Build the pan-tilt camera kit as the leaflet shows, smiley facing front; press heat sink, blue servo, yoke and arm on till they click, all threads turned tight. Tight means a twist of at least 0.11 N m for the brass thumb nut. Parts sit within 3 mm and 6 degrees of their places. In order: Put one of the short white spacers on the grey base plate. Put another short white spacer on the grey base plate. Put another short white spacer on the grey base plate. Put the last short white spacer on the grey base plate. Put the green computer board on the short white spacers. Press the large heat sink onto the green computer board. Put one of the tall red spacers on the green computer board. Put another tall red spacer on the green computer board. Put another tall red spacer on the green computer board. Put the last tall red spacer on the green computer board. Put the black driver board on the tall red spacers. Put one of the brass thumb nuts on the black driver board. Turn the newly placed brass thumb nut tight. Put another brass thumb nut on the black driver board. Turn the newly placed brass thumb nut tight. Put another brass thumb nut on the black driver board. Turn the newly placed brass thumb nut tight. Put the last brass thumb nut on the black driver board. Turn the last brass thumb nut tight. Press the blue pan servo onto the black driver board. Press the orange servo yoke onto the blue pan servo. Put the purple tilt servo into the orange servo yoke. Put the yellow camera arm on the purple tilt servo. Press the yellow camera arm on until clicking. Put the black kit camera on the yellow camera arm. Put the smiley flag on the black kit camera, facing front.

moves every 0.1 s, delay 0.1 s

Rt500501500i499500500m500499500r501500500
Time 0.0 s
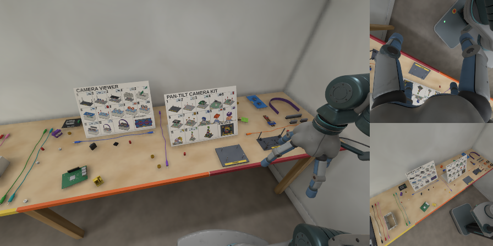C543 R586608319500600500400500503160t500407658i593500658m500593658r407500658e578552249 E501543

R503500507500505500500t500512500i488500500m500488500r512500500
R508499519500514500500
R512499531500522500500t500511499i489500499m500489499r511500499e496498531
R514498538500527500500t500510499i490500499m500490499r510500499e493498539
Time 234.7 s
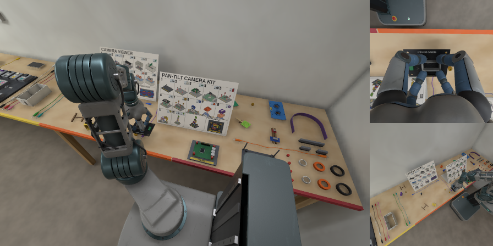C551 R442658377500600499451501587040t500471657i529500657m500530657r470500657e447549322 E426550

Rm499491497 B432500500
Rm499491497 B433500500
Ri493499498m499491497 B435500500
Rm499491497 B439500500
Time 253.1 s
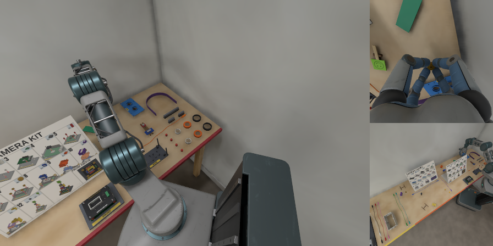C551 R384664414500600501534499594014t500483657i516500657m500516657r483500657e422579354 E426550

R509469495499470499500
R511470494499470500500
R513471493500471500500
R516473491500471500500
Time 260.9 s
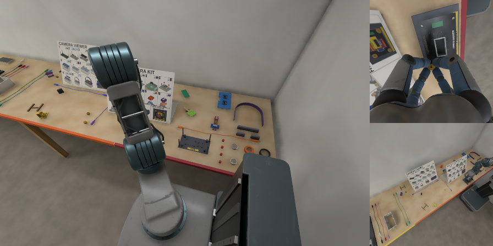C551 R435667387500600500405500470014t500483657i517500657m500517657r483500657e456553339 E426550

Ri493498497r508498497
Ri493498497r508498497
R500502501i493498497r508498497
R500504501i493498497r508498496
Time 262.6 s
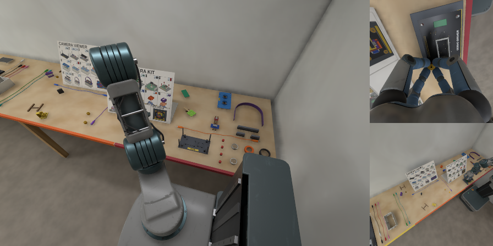C551 R435672388500600500405500469015t500483656i517500657m500517657r483500657e455554342 E426550

Ri493498497r507498497
Ri493498497r507498496
Ri493498497r507498496
Ri493498497m500493497r507498497
R500500501t500503498i496499498m500495498r505499498
Rt500501500i499500500m500499500r501500500
Rt500498500i502500500m500502500r498500500
Rt500496500i504500500m500504500r496500500
Ri504500500r496500500
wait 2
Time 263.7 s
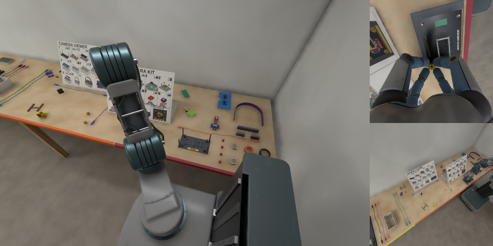C551 R435672388500600500405500469021t500480657i519500657m500520657r480500657e455554342 E426550

Ri503500501
Ri504500501
hold
Ri505500501
hold
Ri505500502
Rt500502501i506500502m500497500r503500500
R501492499t500503501i504500502m500495500r504500500
R502483499500499500500t500503500r504500500
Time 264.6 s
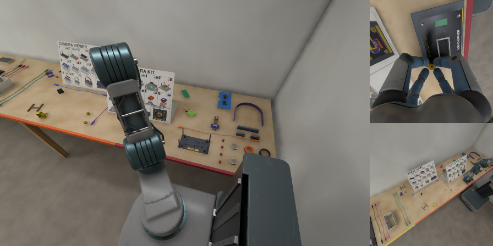C551 R435671388500600500405500469021t500480657i520500656m500520657r480500657e455554342 E426550

R501485499500484500500t500505500m500495500r504500500
R500493500500464500500r504500500
R500499501500452500500t500502499i494500498m500496498r504500498
R500500500500449501500t500502500i497500500m500499500r502500500
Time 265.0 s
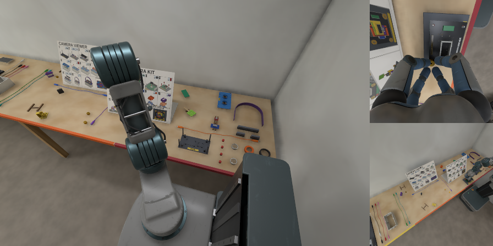C551 R435667388500600500426500432010t500485657i523500657m500514657r485500657e458553340 E426550

R500500500500449501500i495500500
R500500500500449500500i496500501
R500500500500449500500i495500500
R500501499500451500500i499500499m500498499
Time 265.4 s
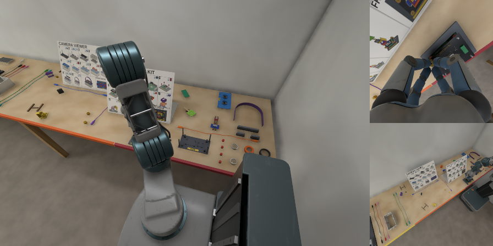C551 R435667388500600500482500402009t500486657i518500658m500514657r486500657e460553341 E426550

R500506500500466500500i497500500m500499500
R500512500500487500500m500500501
R500510500500517500500m500501500
R500504500500544500500
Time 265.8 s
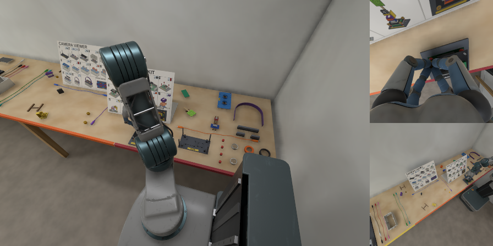C551 R435670388500600500512500401008t500486657i515500658m500513658r486500657e461554343 E426550

R500503500500559500500m500501500r500500501
R500503500500563500500
R500502500500564499500t500499500
R501502501500564499500r499500501
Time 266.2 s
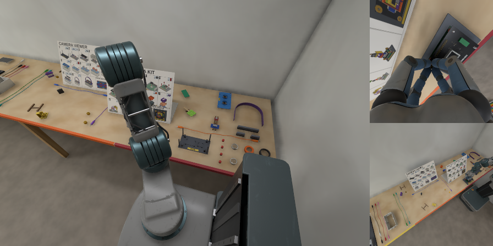C550 R435670388499600500441499419009t500486657i515500658m500514657r487500657e458554342 E426550

R501503501500564499500
R501502500500564500500i499500499
R500502500500564500500
R500502500499563499500
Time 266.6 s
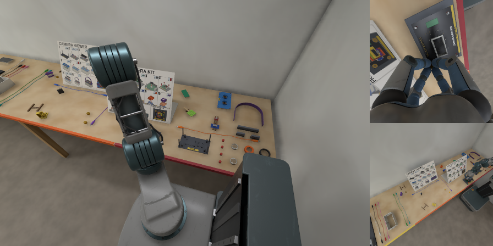C550 R435670388499600500400499507010t500485657i515500658m500514657r487500657e454553341 E426550

R501502500499563499500
R501502500500564499500r498500501
R501502500500564500500t500501501
R501502500500563500500i498500500
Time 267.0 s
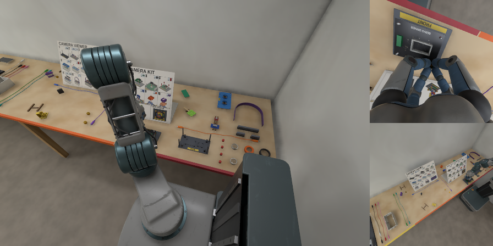C550 R435670388500600500444500583010t500485658i515500657m500514657r486500658e451554339 E426550

R501502500500563500500
R500502500500564499500
R501502501500564499500t500500499m500499500
R501502501500564500500i498500499
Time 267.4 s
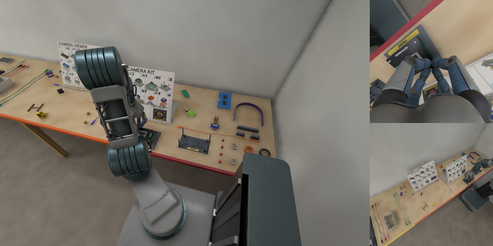C550 R435670388500600500529500596010t500486658i515500658m500515657r485500658e448554338 E426550

R501502500500564500500
R501502500500563500500i498500499
R501501500500563499500t500501500i498500499r501500500
R501501500500564499500
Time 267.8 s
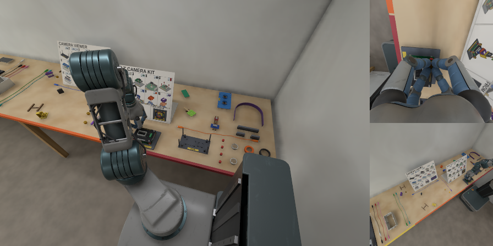C550 R435670388500600500588500547010t500485658i514500658m500514657r485500658e446555337 E426550

R501502500500564500500t500502499i498500499r501500499
R501502500500564500500t500502499
R501501500500563500500r502500499
R501501500500562499500r502500499
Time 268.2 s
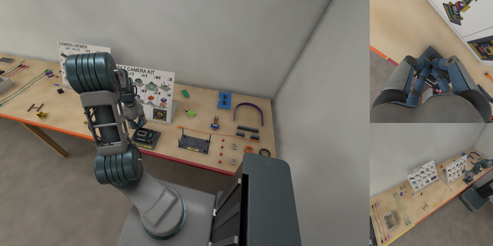C551 R435670388499600500586500450009t500486657i514500657m500514658r485500658e444556335 E426550

R501498500500543499500
R501495500500520500500
R501495500r503500499
Rt500499500i501500500r501500500
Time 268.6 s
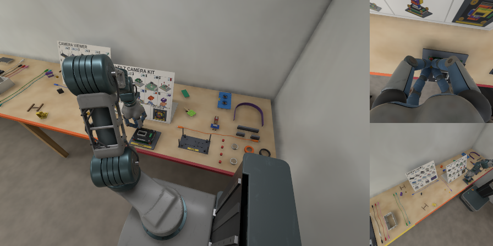C551 R435668388500600500561500420008t500487657i513500657m500514657r486500657e443556334 E426550

R499499500
Rr499500500
hold
R500500500500491500500
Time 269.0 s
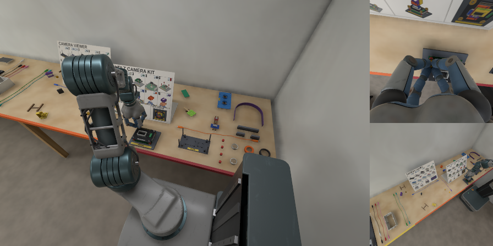C551 R435668388500600500561500421009t500486657i514500657m500514657r486500657e443556333 E426550

R500500500500468500500
R500501500500449500500
R500501500500441500500
R500500500500440500500
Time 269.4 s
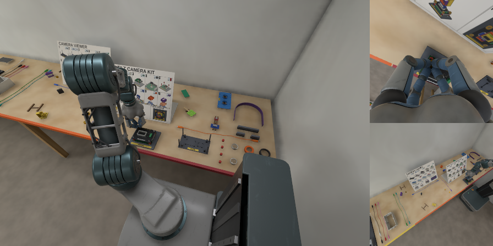C551 R435669388500600500596500470009t500486657i514500657m500514657r486500657e444556334 E426550

R501500500500439500500
R501500500500439500500e508497505
R500500499500440501500
R500500500500440501500
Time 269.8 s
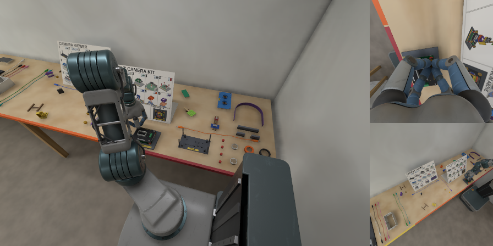C551 R435668388500600500589500545009t500486657i514500657m500514657r486500657e446555335 E426550

R500500500500439500500
R500500500500439500500
R500500500500440500500
R500500500500440500500
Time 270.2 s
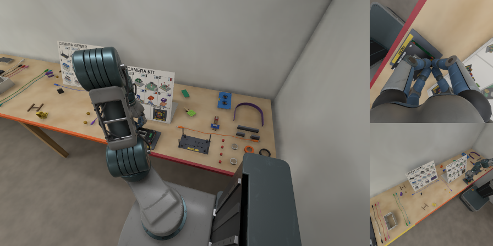C551 R435668388500600500512500599009t500486657i514500657m500514657r486500657e449554337 E426550

R500500500500440500500
R500500500499439500500
R500500500499439500500
R500500500500440500500
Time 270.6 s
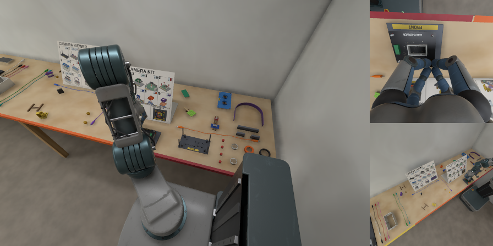C551 R435668388500600500431500572009t500486657i514500657m500514657r486500657e452553339 E426550

R500500500500440500500
R500499500500439501500
R500500500500439501500
R501500500500440500500
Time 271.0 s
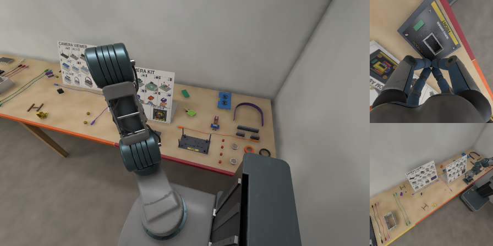C551 R435668388500600500400500493009t500486657i514500657m500514657r486500657e455553340 E426550

R500500500500440500500
R500500500500440500500
R500500500500439501500
R500500500500439501500
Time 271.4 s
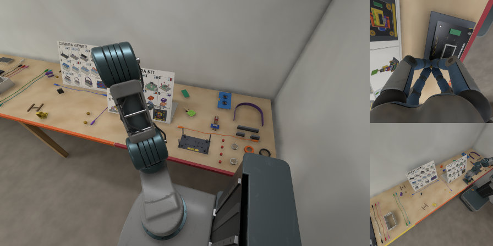C551 R435668388500600500441500419009t500486657i514500657m500514657r486500657e458553341 E426550

R500500500500440500500
R500501499500449500500
R500505499500471500500
R500507500500500501500
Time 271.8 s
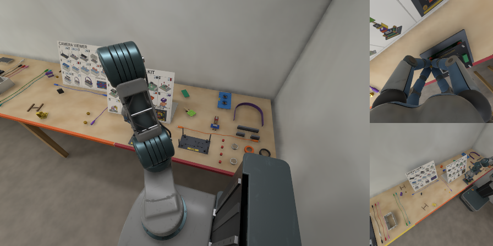C551 R435669388500600500506500400009t500486657i514500657m500514657r486500657e460554343 E426550

R500504500500531500500
R500502500500553500500r499500501
R500502501500562499500
R500502501500564499500m500501500
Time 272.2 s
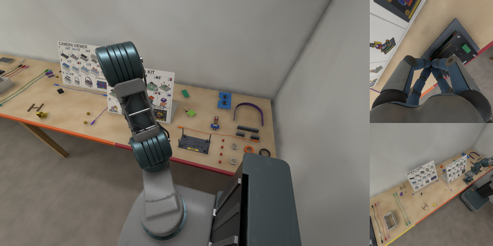C550 R435670388500600499448499415009t500486657i514500657m500514657r487500657e458554342 E426550

R500502501500564499500t500500501
R501502501500564500500r498500502
R501502500500564500500i500500501
R501502500500564499500
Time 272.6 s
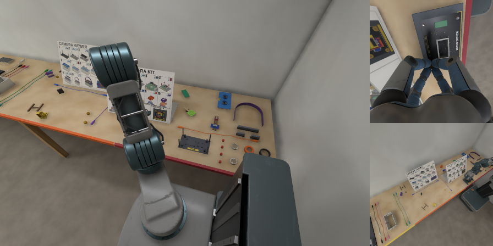C550 R435670388499600500401499489010t500486658i514500657m500515658r487500657e455554341 E426550

R500502500500563499500m500499500
R501502500500563499500
R501502500500564500500
R501502500499564500500
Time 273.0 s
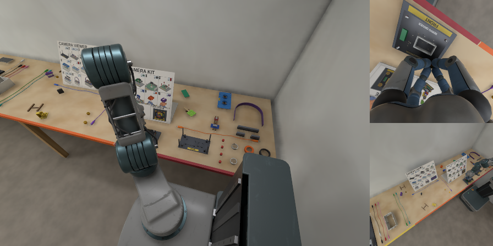C550 R435670388500600500429500570010t500486658i515500658m500515658r486500658e451554339 E426550

R501502500499564500500
R501502500500564499500i499500499m500498499
R501502500500564499500t500501499
R501502501500564500500r499500500
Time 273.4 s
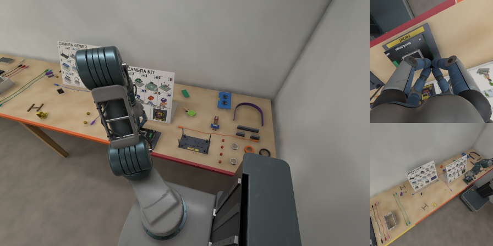C550 R435670388500600500511500599010t500486658i515500658m500514657r486500658e448554338 E426550

R501502501500563500500
R501502500500563499500
R501502500500564499500i498500499m500499500
R501501500500564500500
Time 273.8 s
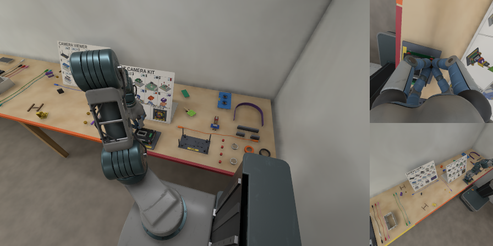C550 R435670388500600500578500562009t500486657i514500657m500514657r485500658e446555337 E426550

R501501500500564500500
R501502500500564499500r500500499
R501502500500564499500i499500500
R501501500500564500500r501500499
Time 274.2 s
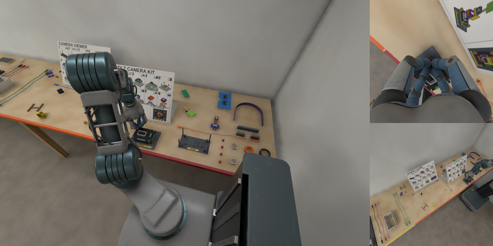C550 R435670388500600500597500477009t500486657i514500657m500514657r485500658e444556336 E426550

R501501500500563500500
R501500500500554499500
R501497500500531499500r502500500
R501494500500511500500
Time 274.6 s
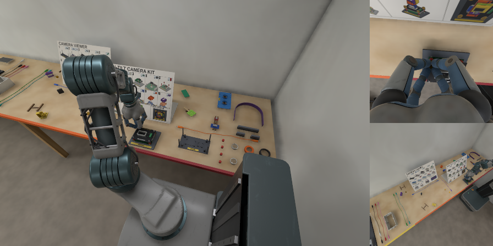C551 R435669388500600500550500413009t500486657i513500657m500514657r485500657e443557334 E426550

hold
Ri501500500m500501500
hold
Rt500499500
R500500500500499500500
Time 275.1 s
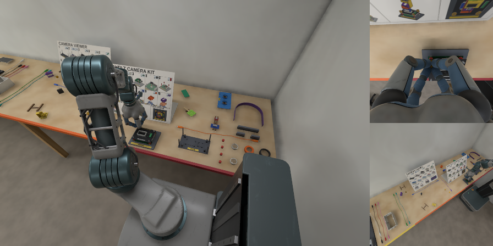C551 R435668388500600500548500412009t500486657i514500657m500514657r486500657e443556333 E426550

R499500500500480500500
R500500500500456500500
R500501500500442500500
R500500500500439500500e507496505
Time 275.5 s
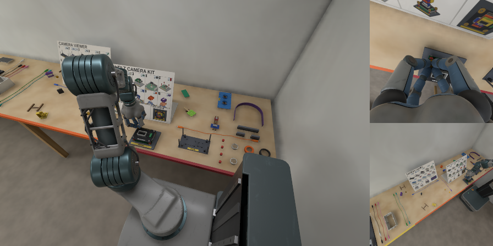C551 R435669388500600500585500448010t500486657i514500657m500514657r486500657e443556334 E426550

R500500500500438501500
R501500500500438501500
R500500500500438500500
R499500500500438500500
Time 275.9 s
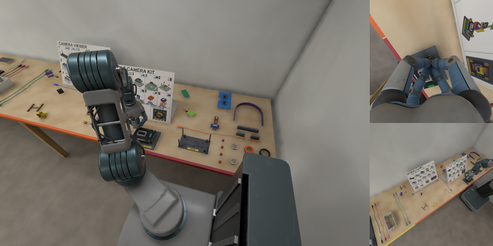C551 R435668388500600500594500534010t500486657i514500657m500514657r486500657e446555336 E426550

R500500500500438500500
R501500500500438501500
R500500500500438501500
R500500500500438500500
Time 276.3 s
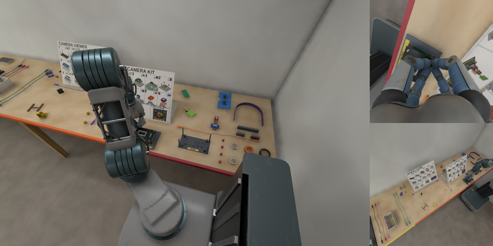C551 R435669388500600500532500595010t500486657i514500657m500514657r486500657e448554337 E426550

R500500500500438500500
R500500500500438500500
R500500500500438500500
R500500500500438500500
